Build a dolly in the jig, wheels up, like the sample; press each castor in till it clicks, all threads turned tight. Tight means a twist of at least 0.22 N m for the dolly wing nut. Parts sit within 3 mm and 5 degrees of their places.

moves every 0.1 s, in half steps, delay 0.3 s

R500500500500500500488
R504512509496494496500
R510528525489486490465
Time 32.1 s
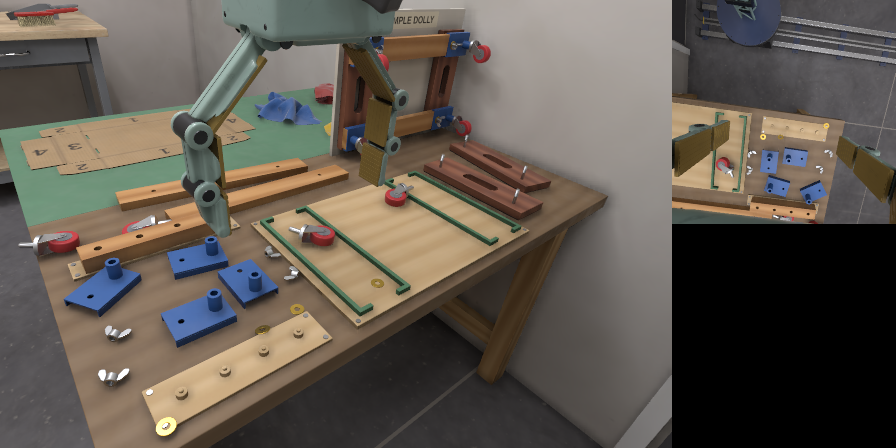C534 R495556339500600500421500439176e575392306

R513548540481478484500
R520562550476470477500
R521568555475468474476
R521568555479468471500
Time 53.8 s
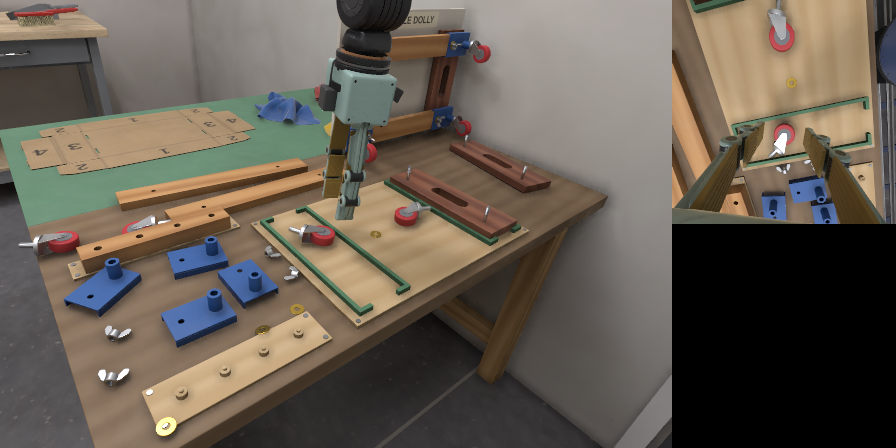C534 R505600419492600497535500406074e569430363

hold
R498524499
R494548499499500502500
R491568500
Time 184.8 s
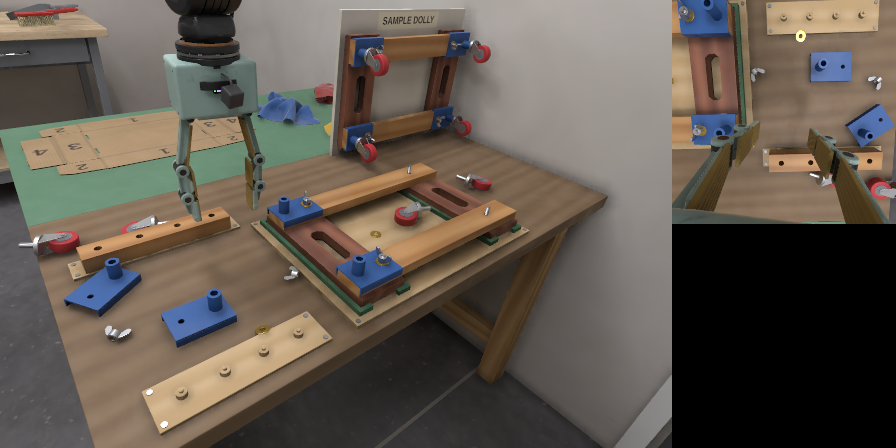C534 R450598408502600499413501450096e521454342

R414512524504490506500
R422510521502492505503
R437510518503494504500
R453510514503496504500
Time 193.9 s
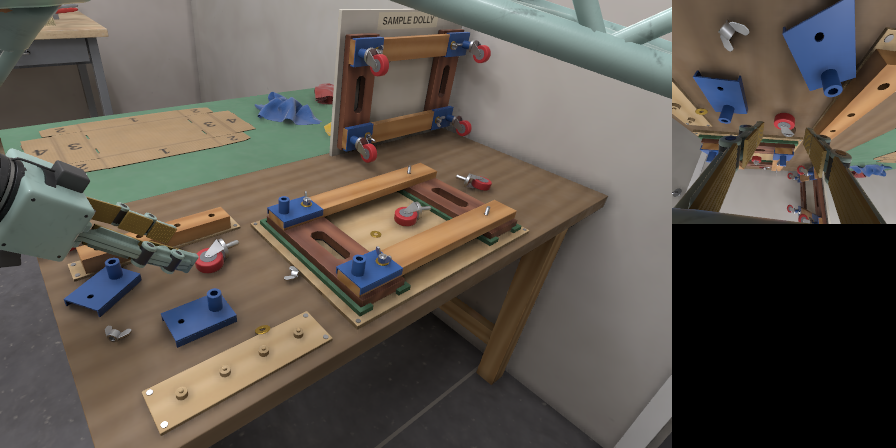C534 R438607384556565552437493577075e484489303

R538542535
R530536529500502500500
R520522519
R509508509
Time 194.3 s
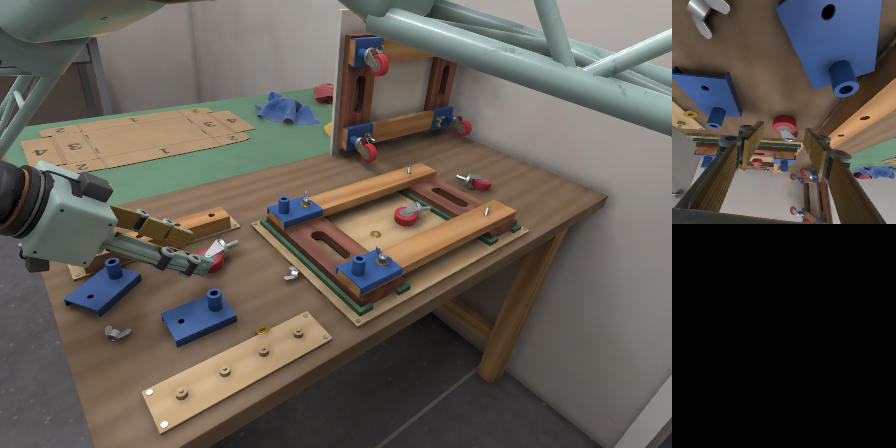C534 R445615391558564551439493579075e485494309

hold
hold
R500500500500500500463
R500500500
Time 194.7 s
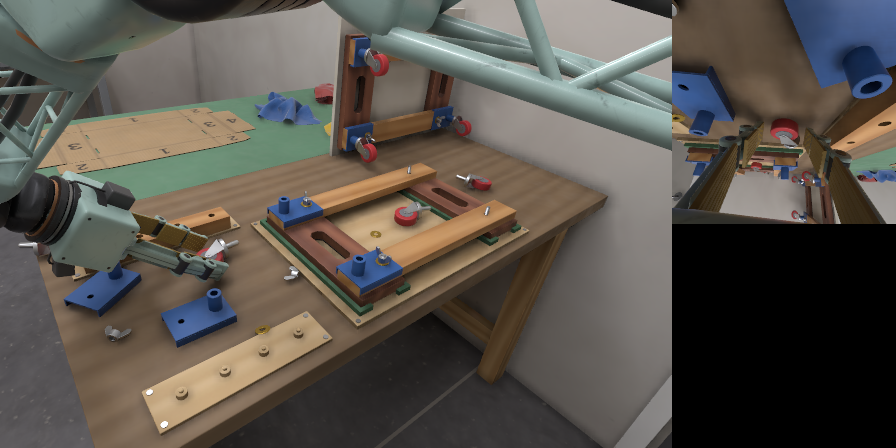C534 R448618394558564550439493579075e485495311

hold
hold
hold
hold
hold
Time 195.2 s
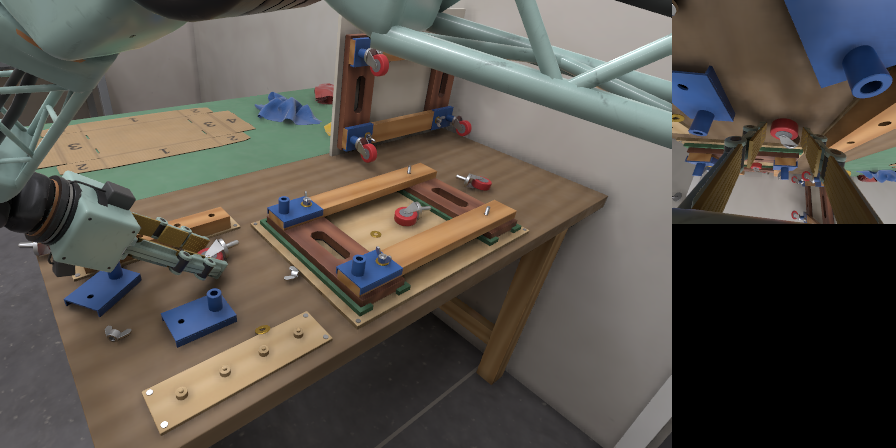C534 R448618394558564550439493579051e486495311

hold
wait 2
R500476500
R500448500
R499416497
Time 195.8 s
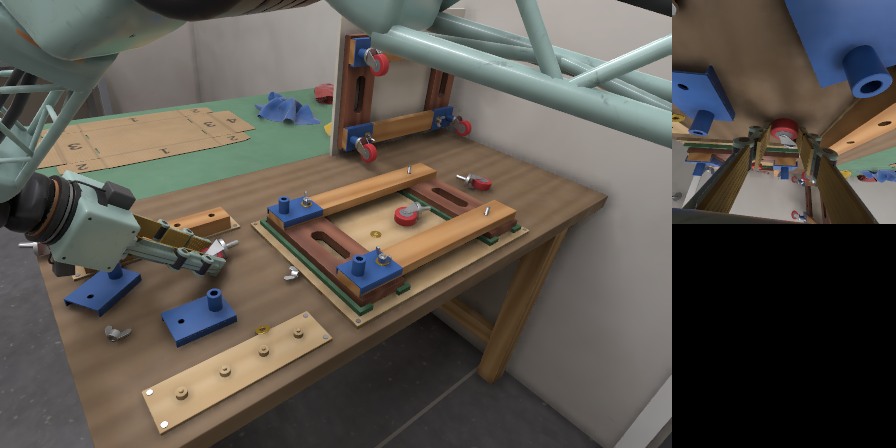C534 R448618394558564550439493579048e486495311

R500398500499500502500
R507386504495502506500
R514390512489502512500
R523418521480502521500
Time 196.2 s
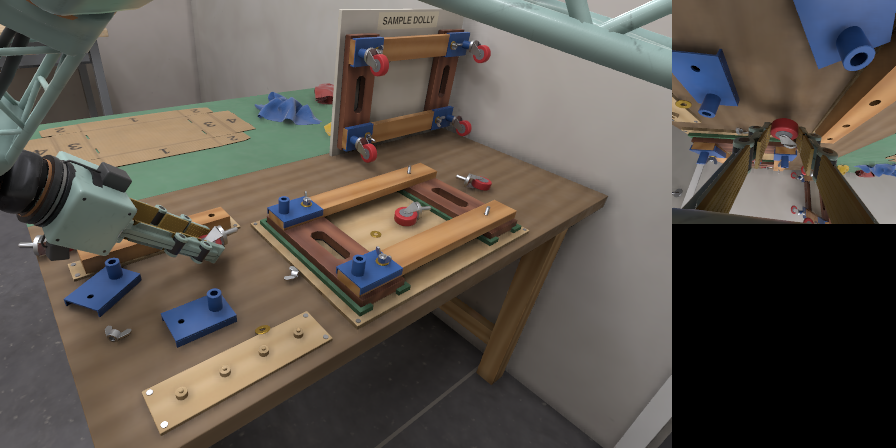C534 R448608394558564551439492579048e487486310

R531446527476502530500
R538464530471502535500
R546478534464500545500
R549492540459500551500
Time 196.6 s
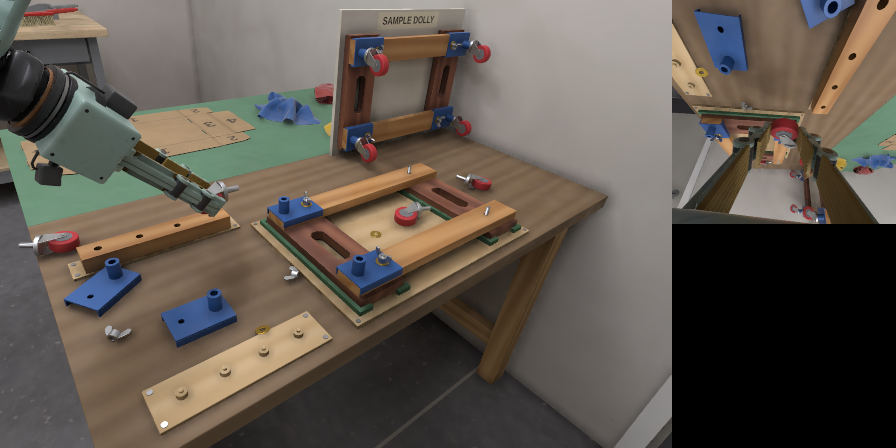C534 R452585397549575545439492579048e501455314

R551496541459500551500
R546498539460498549500
R543498535464498545500
R541500534466498541500
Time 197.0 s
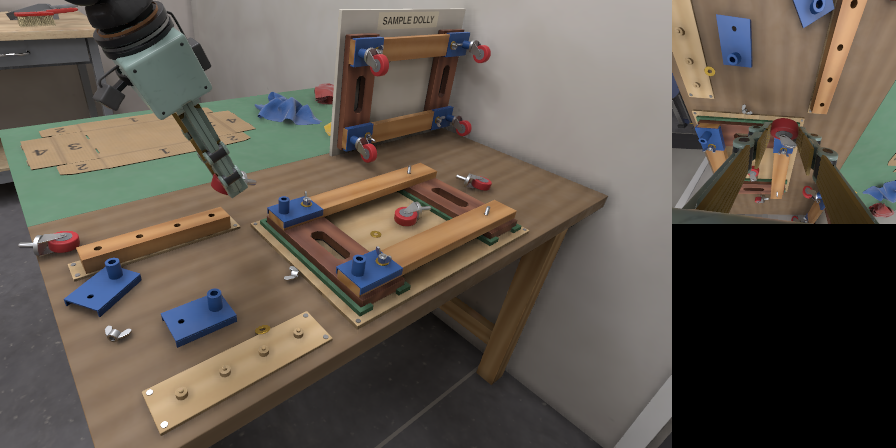C534 R460582403526593528441492581048e518437323

R539498533468498537500
R538500535468498537500
R542502537464496540500
R544504538461496546500
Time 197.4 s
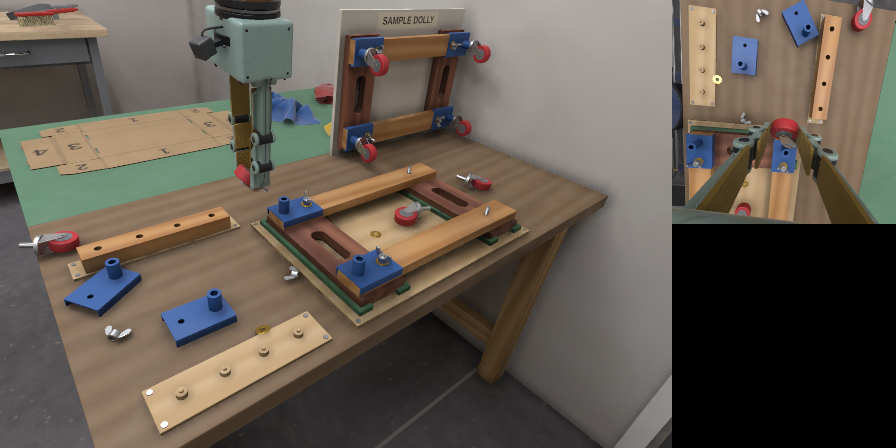C534 R470581410494600502442495581048e541428339

R547504539460496549500
R546508539461496547500
R535516533469496538500
R521522522480496526500
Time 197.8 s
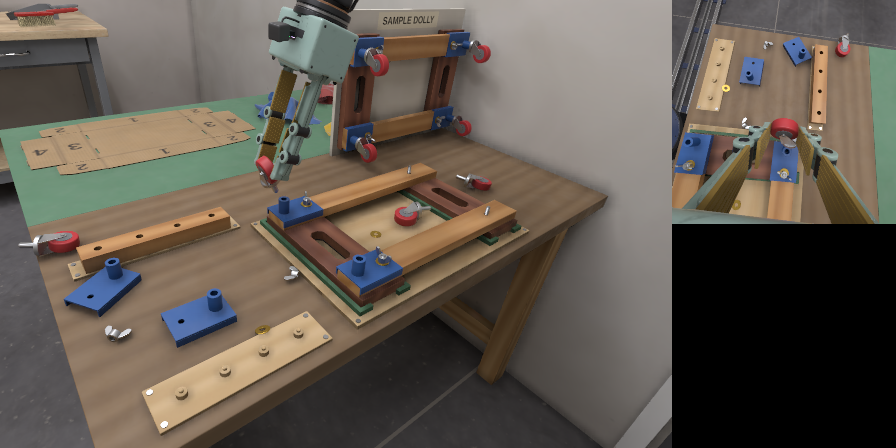C534 R480581419463590475441499581048e562436363

R510516507489498512500
R504506502
hold
R500500500503502499500
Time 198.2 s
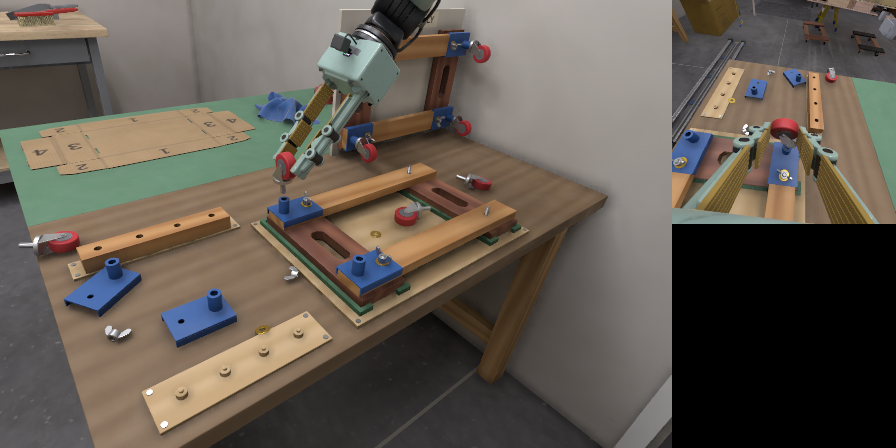C534 R487584425445572457438500579048e571451377

hold
hold
hold
R502504501
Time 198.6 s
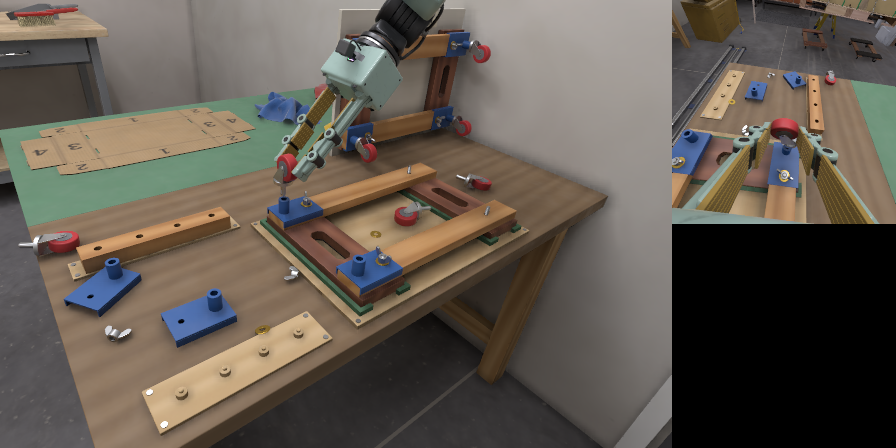C534 R487584425445571457439500579048e572450377

R503508499
R500512500
R500510500
R500510500
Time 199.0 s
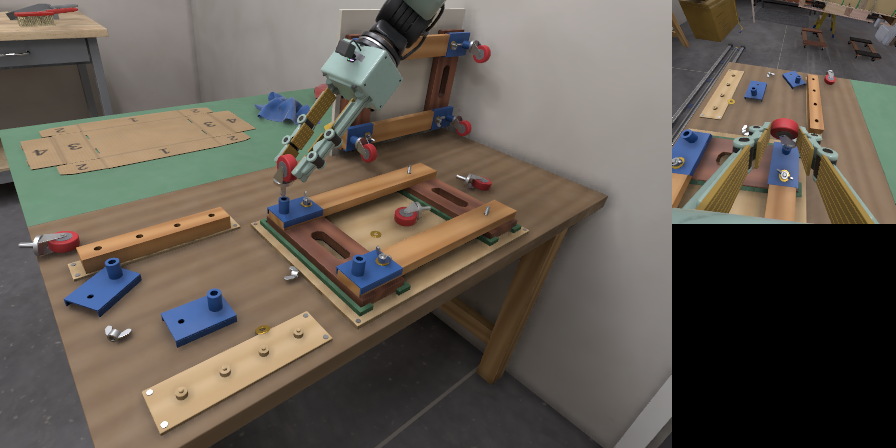C534 R487585425445572458439500579048e571450377

R502508501
R500510500
R500510500
R500510500
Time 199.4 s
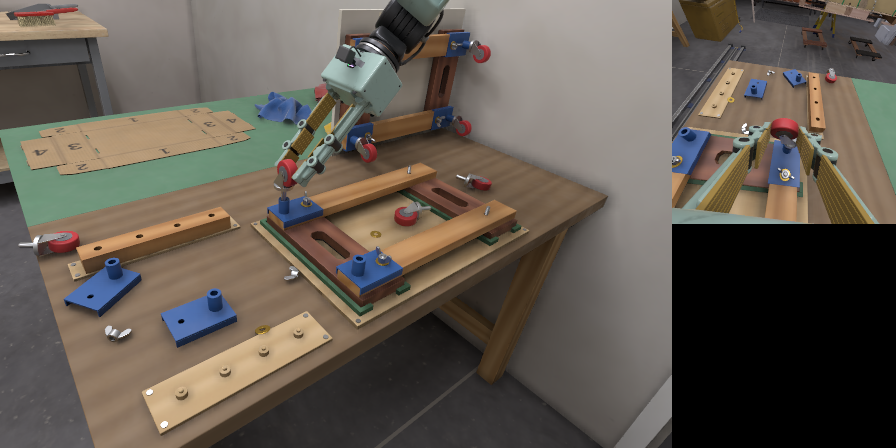C534 R487587425444572458439500579048e571452377

R500510500
R500510500
R500510500
R500510500
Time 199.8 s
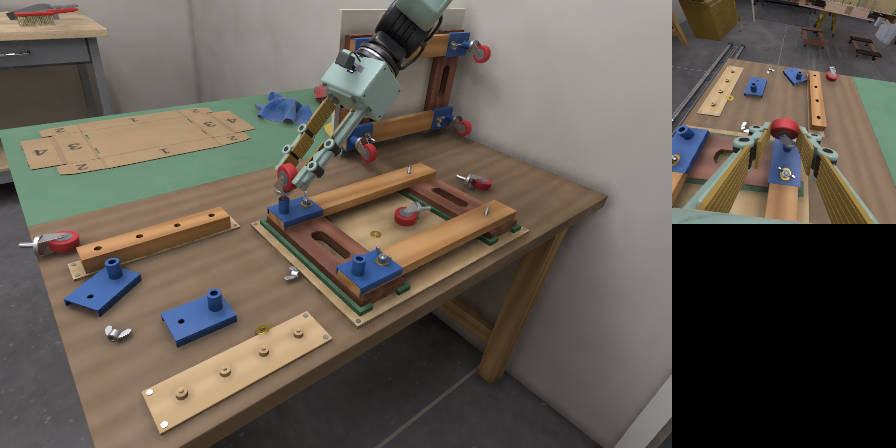C534 R487589425445572458439500579048e571453378

R500510500
R500510500
R500508500
hold
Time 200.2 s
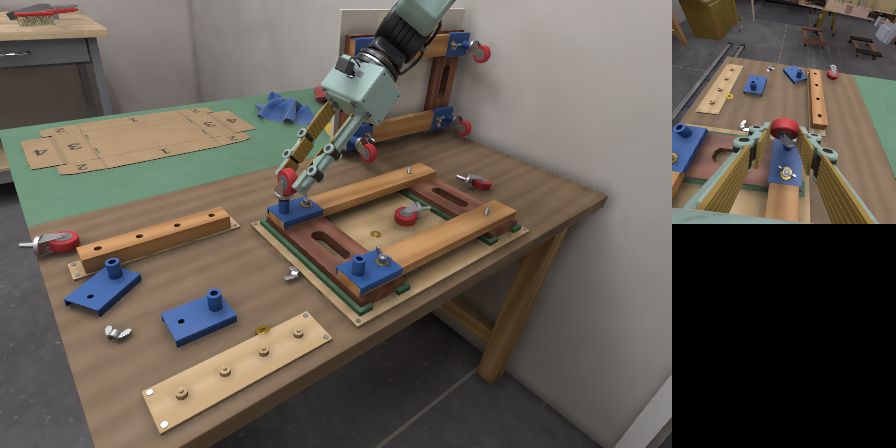C534 R487592425444572458439500579048e571455379

R500500500
hold
hold
hold
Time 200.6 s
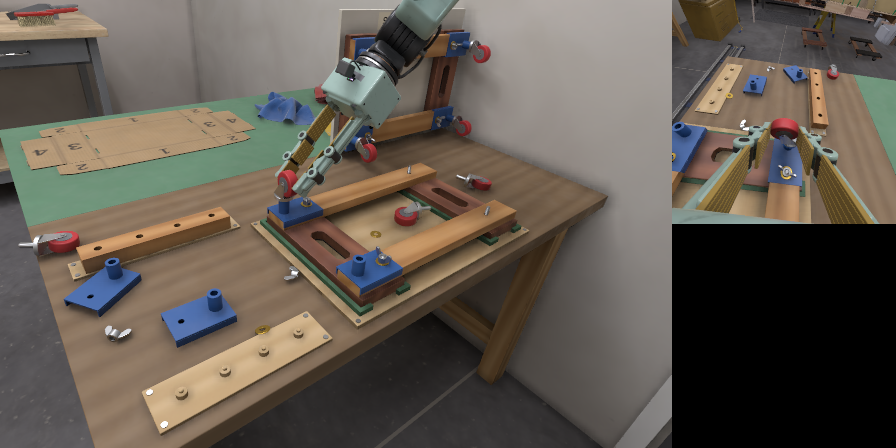C534 R487593425444571457439500579048e571455379

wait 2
R500506500
R500510500
R500514500
R500518500
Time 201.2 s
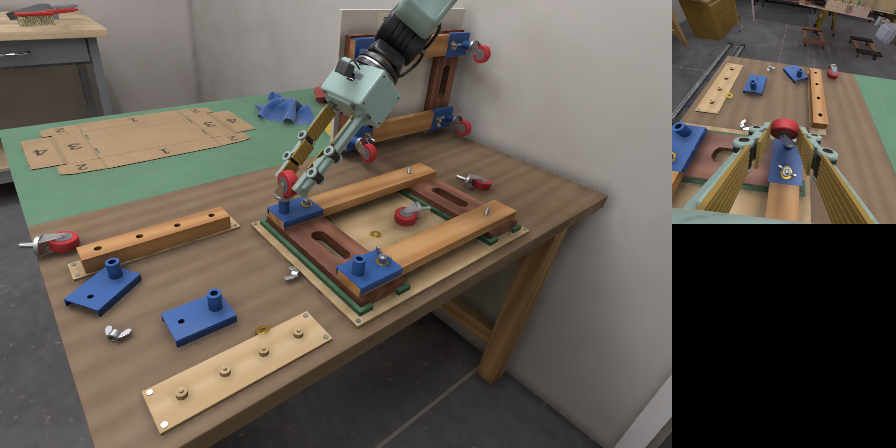C534 R487593425444571457439500579048e571455379

R500522500
R498526499
hold
hold
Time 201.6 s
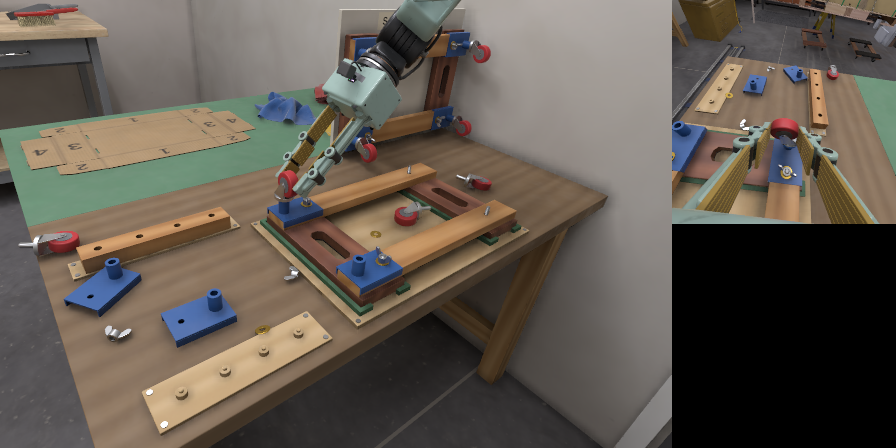C534 R487593425444571457439500579048e571456380

hold
R498512499
R498502499
R500498500
R501496498
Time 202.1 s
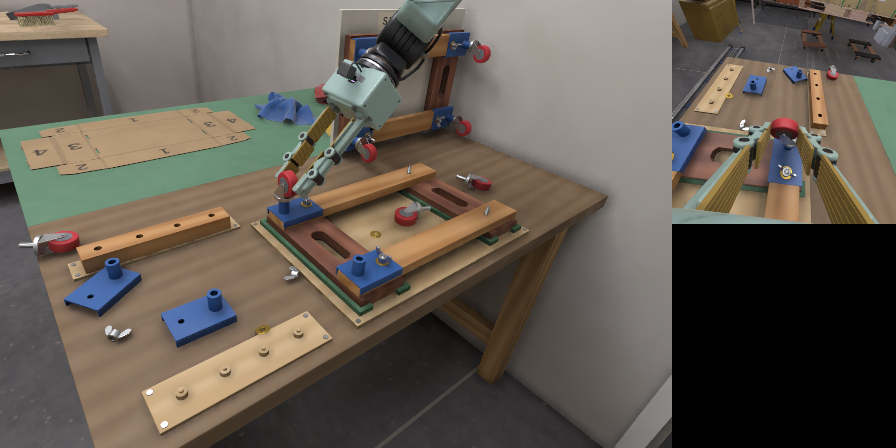C534 R487593425443570457439499579048e571456380

hold
hold
R500498500
R501500498500500500522
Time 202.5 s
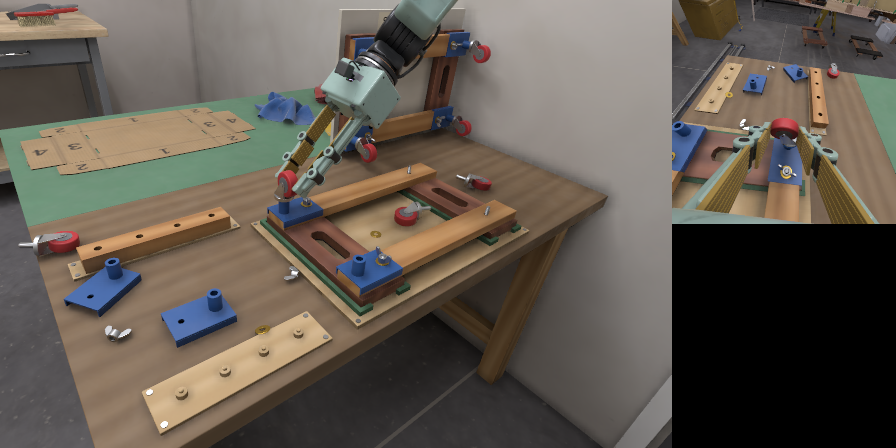C534 R487593425445572457439500579048e571455379

R501502498
hold
hold
hold
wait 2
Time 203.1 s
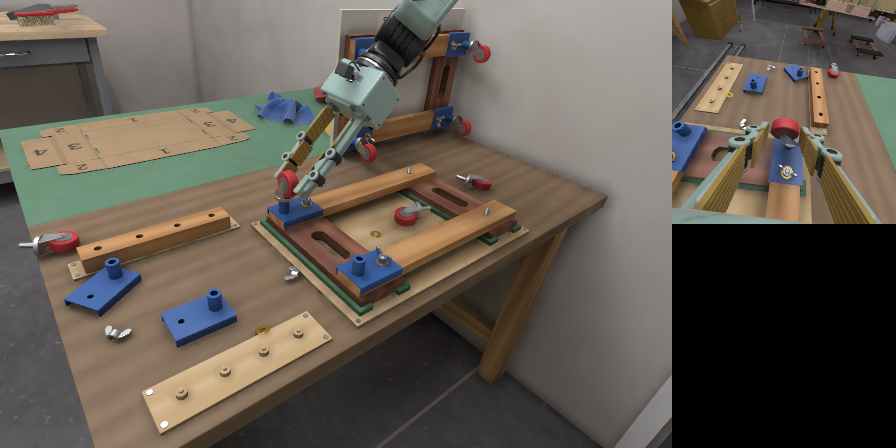C534 R487593425445572457439500579070e571456379

hold
R499478502
R500454500
R497436496501500498500
R485438490502504496496
R451456473508518488500
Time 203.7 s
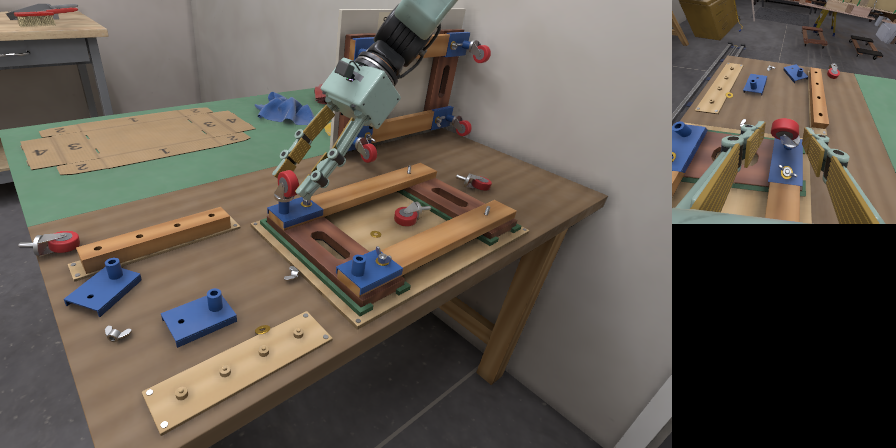C534 R487590425444571457439500579070e571452378

R421482453513530479492
R404508441513536473500
R404526443514538471496
R409530445513536471500
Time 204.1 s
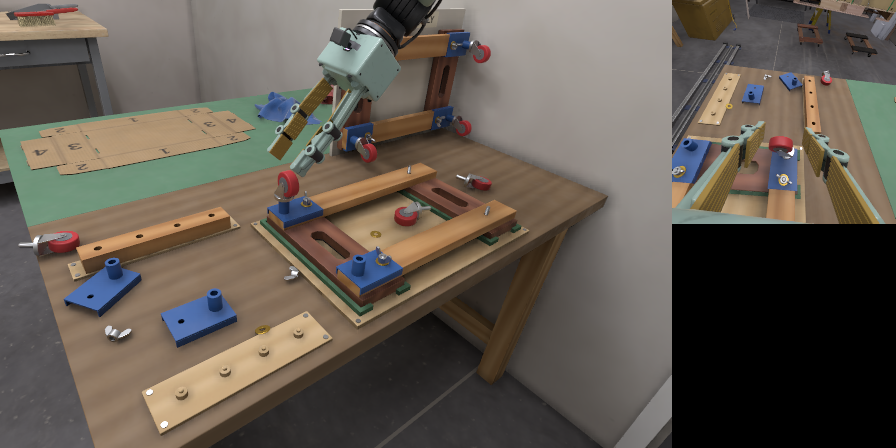C534 R480579421445576465447500585062e566438366

R413528450512532472497
R421528456510530476500
R429524458506528479500
R433522460505526480497
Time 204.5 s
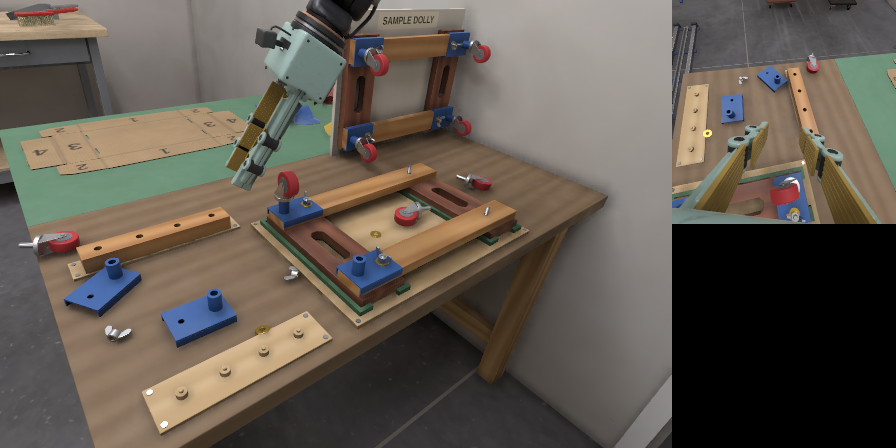C534 R460584409455588485471501596056e549431349

R434524462504526479500
R435524461504526479496
R433524460502526479500
R430526456500528478497
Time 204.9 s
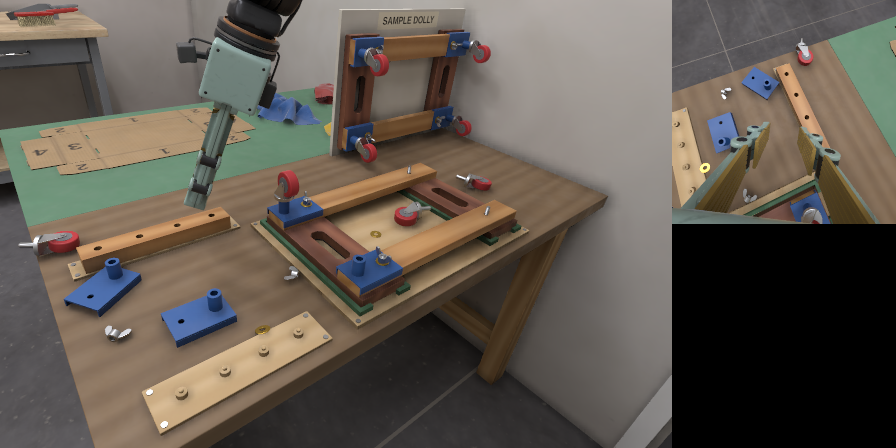C534 R446589401467594496490501599052e537432340

R424530455500530478500
R420530451498532477500
R430526456497528479500
R449522468498520486500
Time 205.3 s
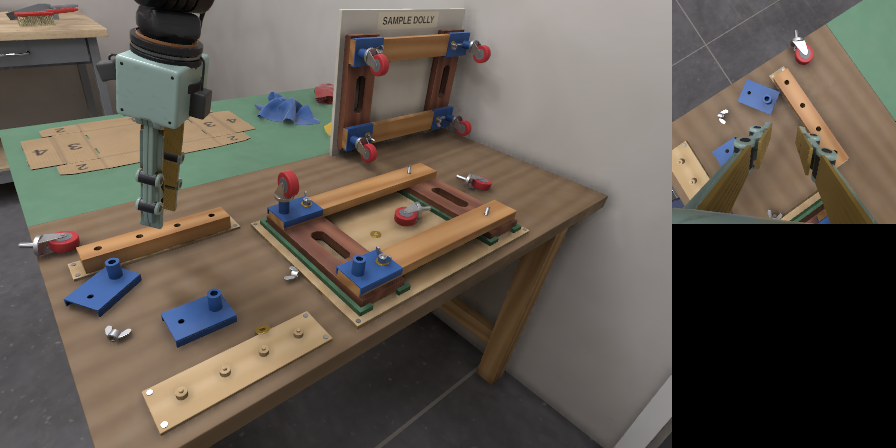C534 R429595391485599501513501599046e517446330

R471512483499512493500
R487504494
hold
hold
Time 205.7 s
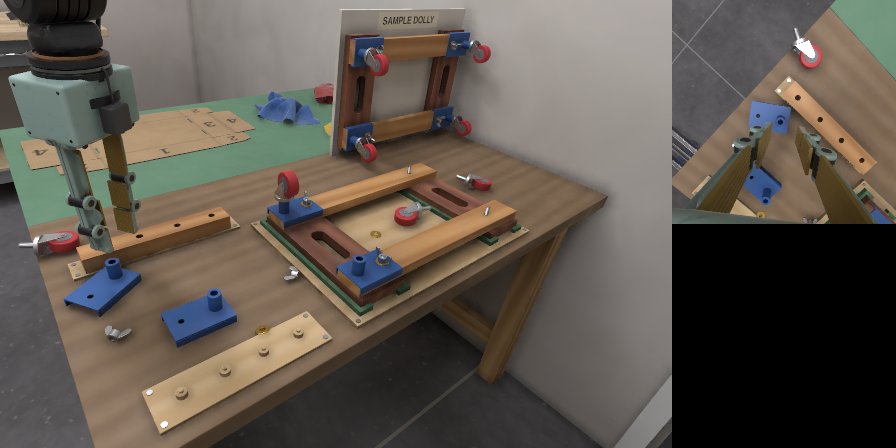C534 R416599382500600501531499595046e504462325

R500504500
R498522499499500502500
R496544500
R496560500
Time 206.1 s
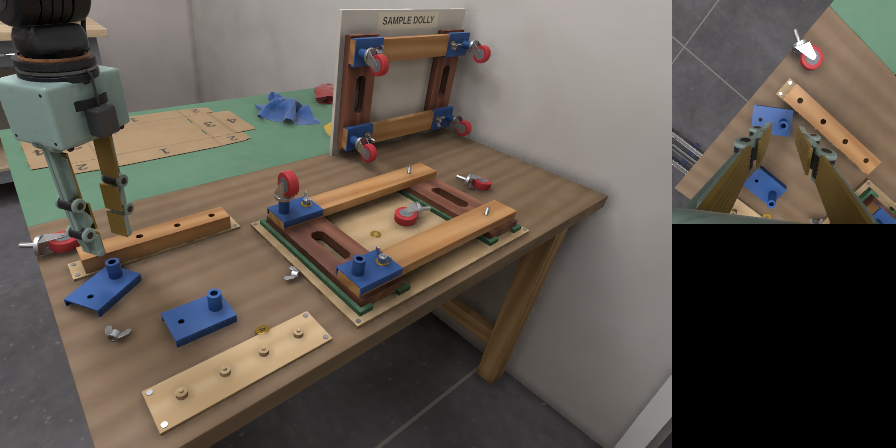C534 R415600382501600501532499595046e504462325

R496562498499498502500
R498548499
R500532500
R500512500
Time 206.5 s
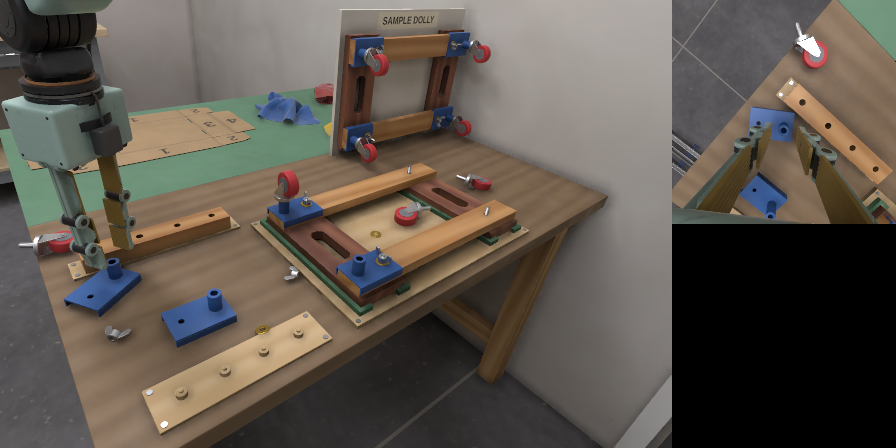C534 R414610382500600500532500595046e502470327

hold
hold
R501500498500500500465
hold
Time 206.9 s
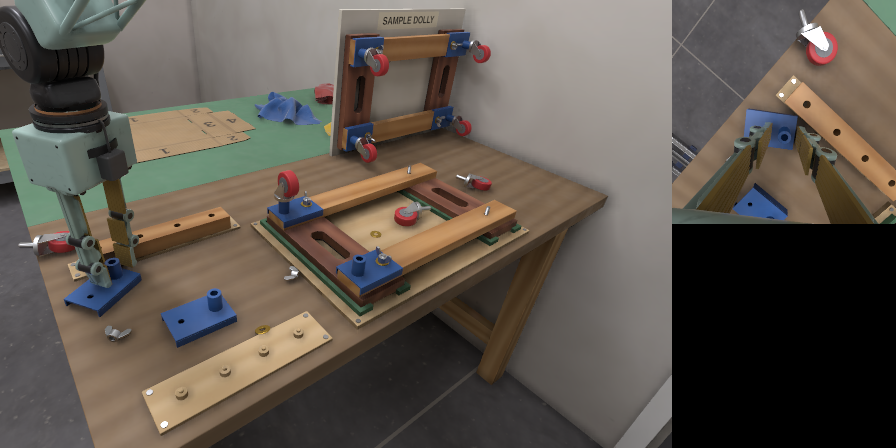C534 R414616382500600500531500595046e501472327

R500500500
hold
hold
hold
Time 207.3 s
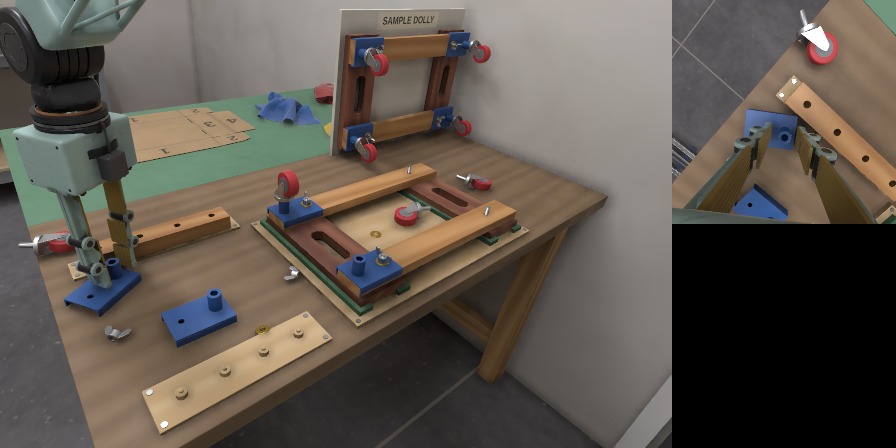C534 R414616382500600500531500595042e501472327

hold
hold
hold
hold
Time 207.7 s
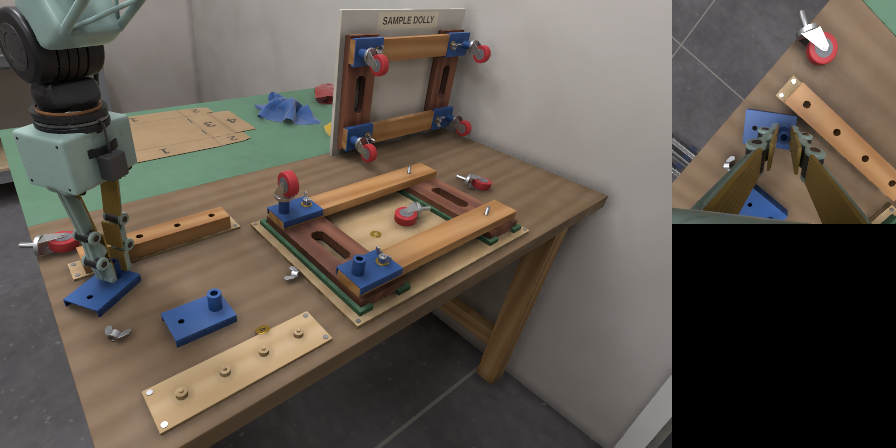C534 R414616382500600500531500595021e501472327

R500476500
R500448500
R500410500
R501390503
R507380504498502499500
R517382511
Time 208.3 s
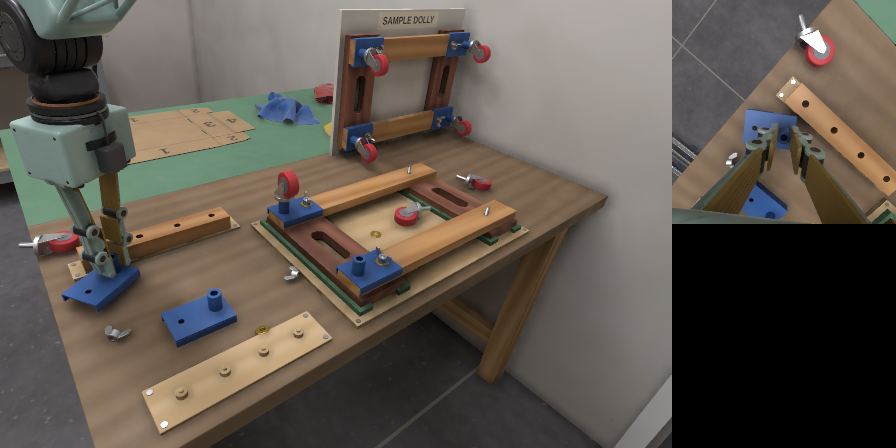C534 R414608382499600500531500595021e503465326

R539398529498504499500
R562418547498508499500
R583450562496510498500
R596476568496510498500
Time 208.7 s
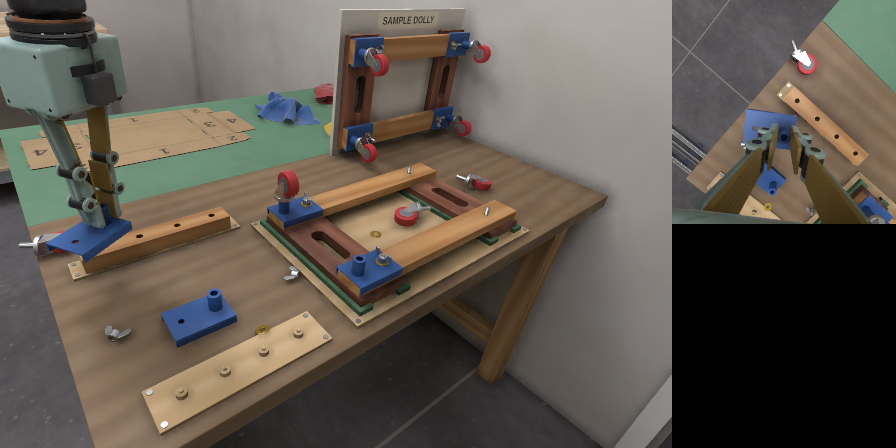C534 R417583384499600501532500595021e510450324

R599496570499510497500
R598498572501512498500
R598498572501512498500
R598500572499510497500
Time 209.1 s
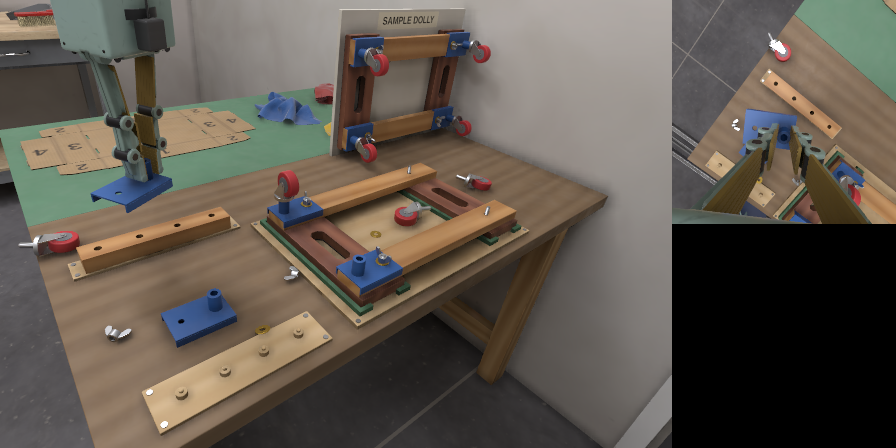C534 R435574397498600499539501592021e523440332

R597498569499510497500
R597500569501512498500
R599498570501512498500
R599498570501510498500
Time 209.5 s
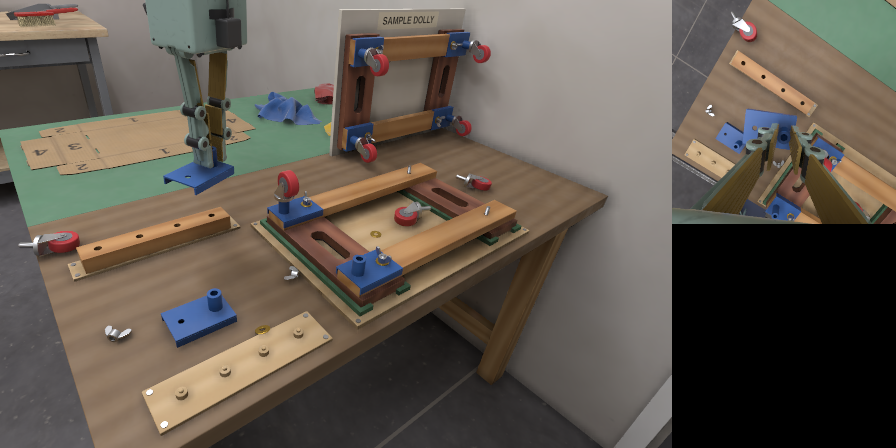C534 R454574411498600499545502589021e532436339

R598498572501510498500
R597498569501512498500
R597500569501512498500
R597500569501510498500
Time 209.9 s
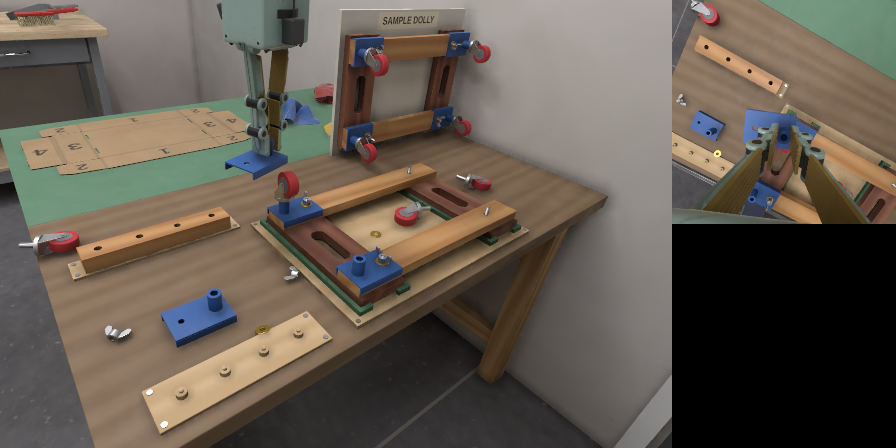C534 R476574426498600499553502585021e544433347

R596500571501510498500
R596498571501512498500
R599498570501512498500
R599500570501512498500
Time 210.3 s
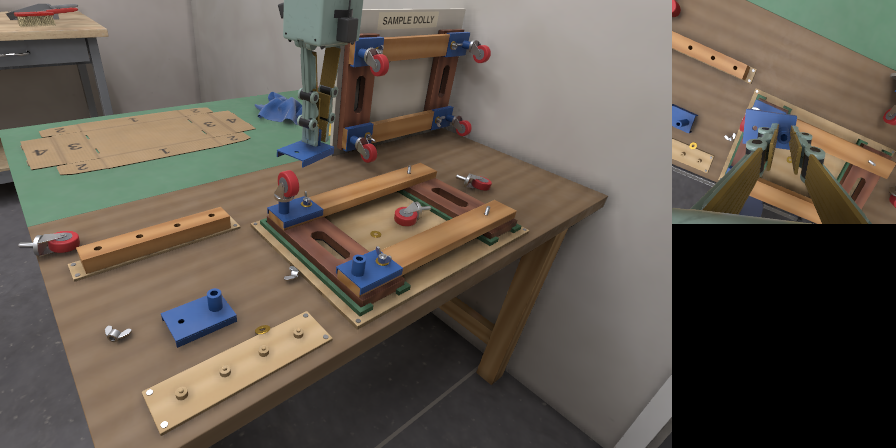C534 R500575444498600499560502580021e560433358

R598498572501510498500
R596500571501510498500
R597500569504512497500
R597500569504512497500
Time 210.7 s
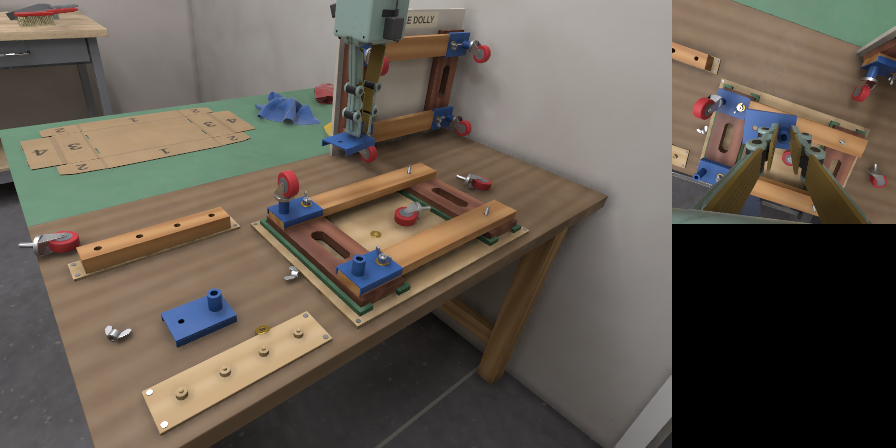C534 R522574459498600499568502574021e572436368

R597500569503510499500
R597510569503510499500
R590534566501510498500
R577556557501510498500
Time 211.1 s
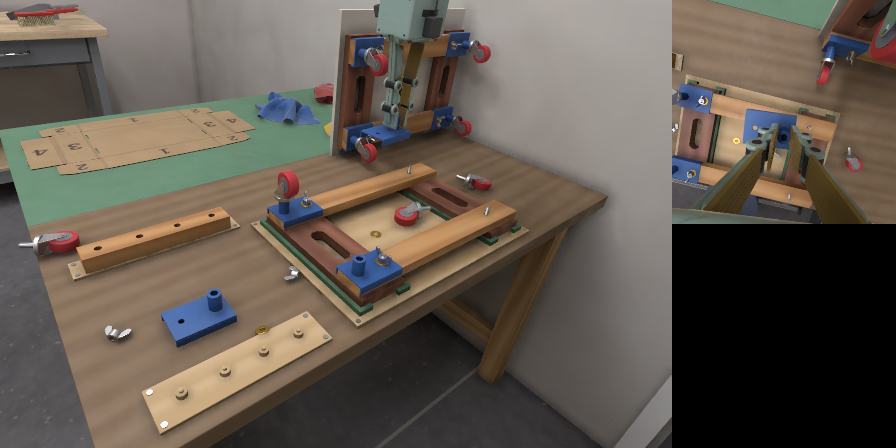C534 R543574474499600499573501568021e584441376

R552586539503506499500
R528596521
R509582509505502498500
R500556500
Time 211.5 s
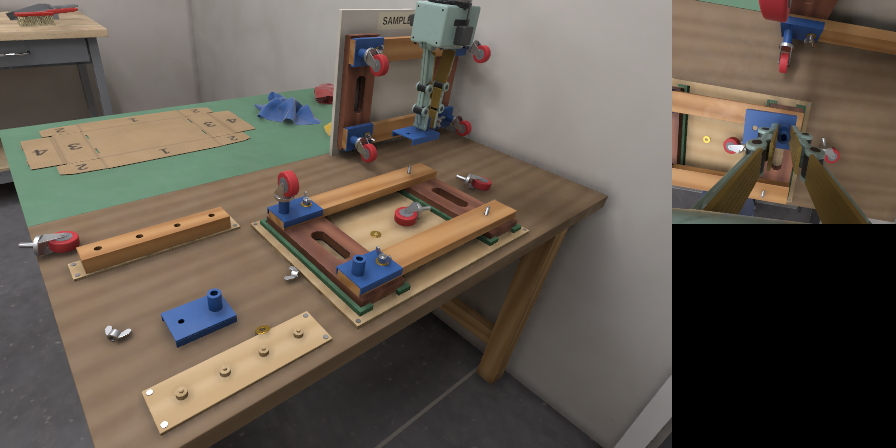C534 R560581487499600498578502563021e591450384

R497526496
hold
hold
hold
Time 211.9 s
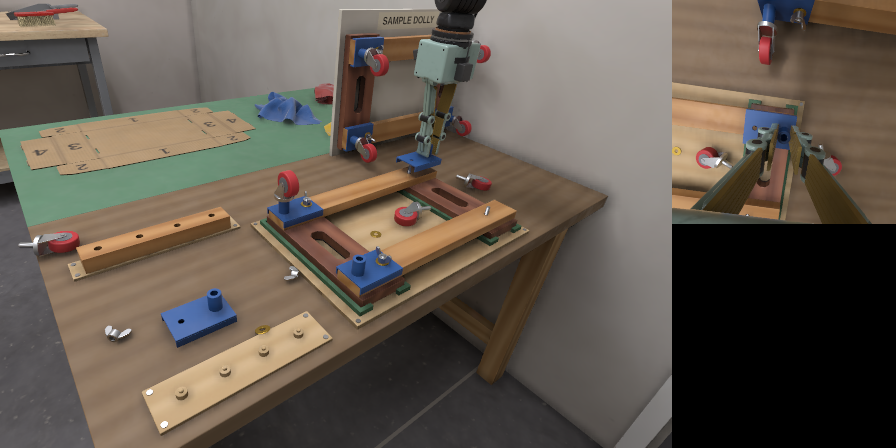C534 R564600489499600500579501561021e592460389

hold
R500502500
R499504502
R499508502
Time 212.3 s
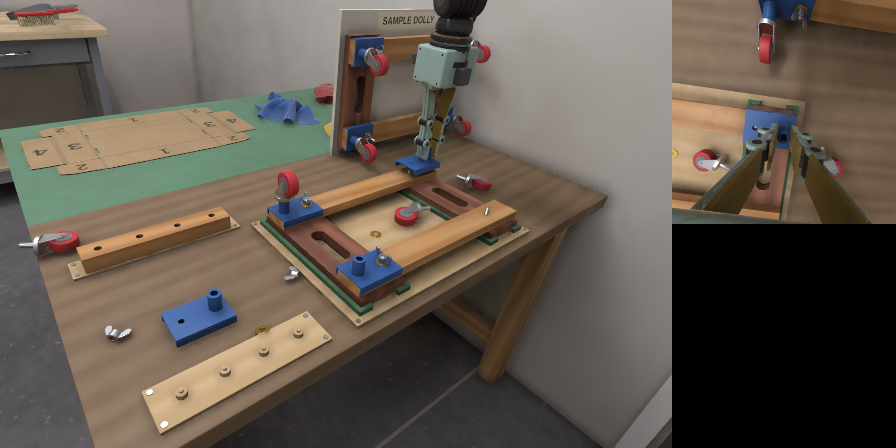C534 R564600489499600500579500562021e592460389

R500510500
R500510500
R500508500
R500508500
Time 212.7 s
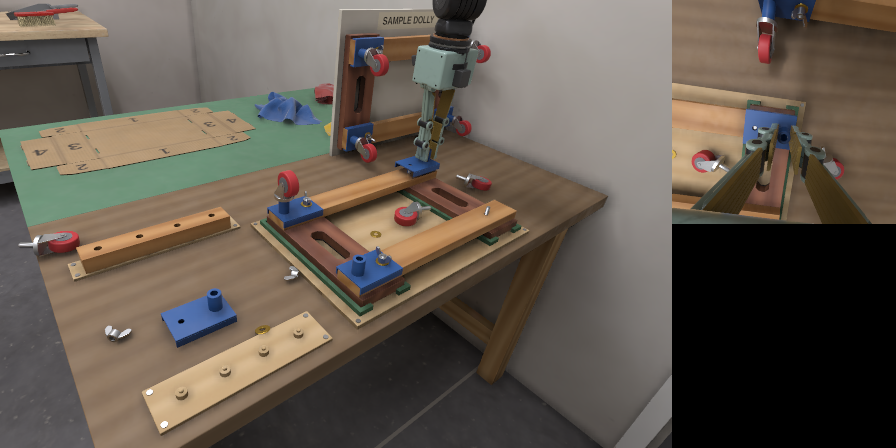C534 R564601490499600500579501562021e592461389

R500510500
R501510498
R501510498
R500508500
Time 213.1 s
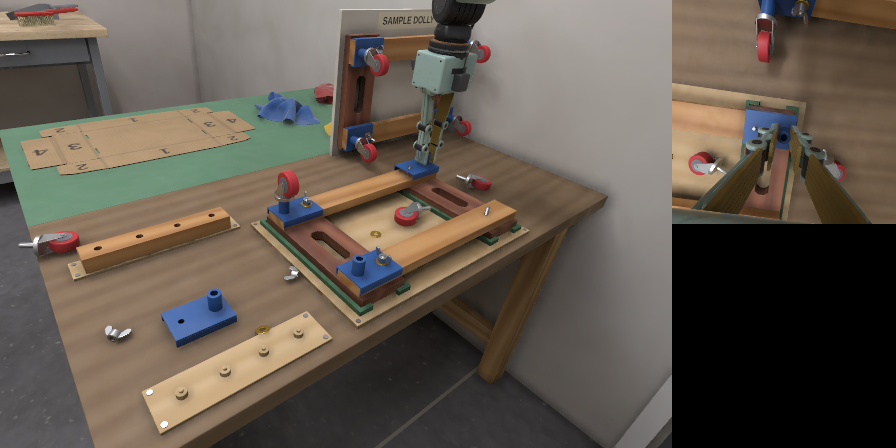C534 R564603490499600500579501562021e592462390

hold
hold
R500502500500500500519
hold
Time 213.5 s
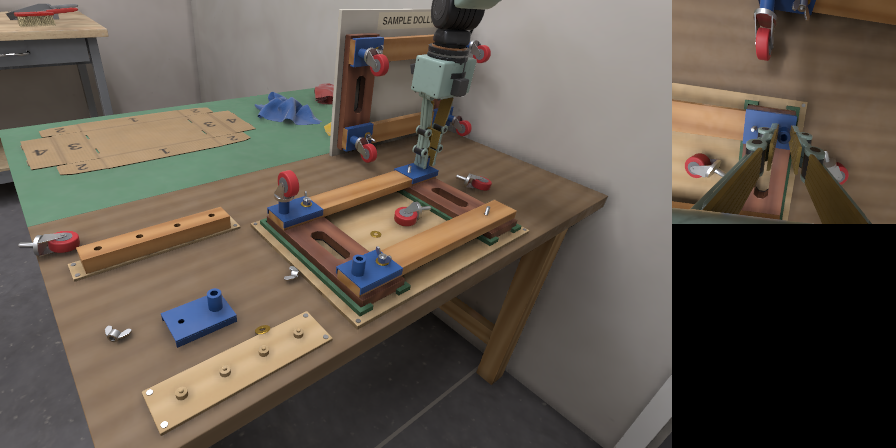C534 R564606490499600500579500562021e592463390

hold
hold
hold
hold
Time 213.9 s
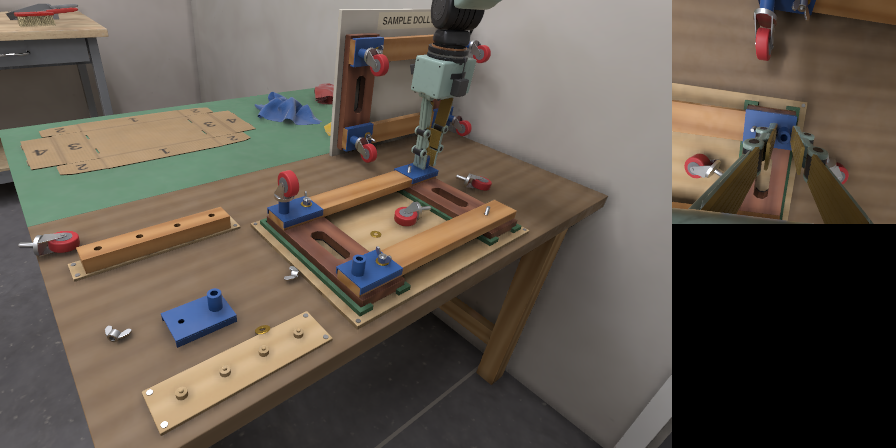C534 R564606490499600500579500562034e592463390

R500478500
R499456497501498503500
R494448486506488505500
R488460474511478510500
R481476461514470516500
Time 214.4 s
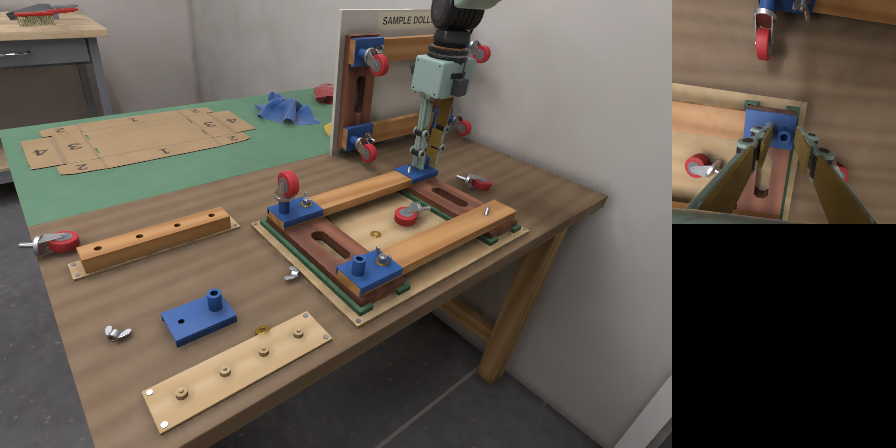C534 R564603490499600500579501562040e592460389

R482486455518464522500
R482494455516464522500
R484496461512466521500
R482500464510468521497
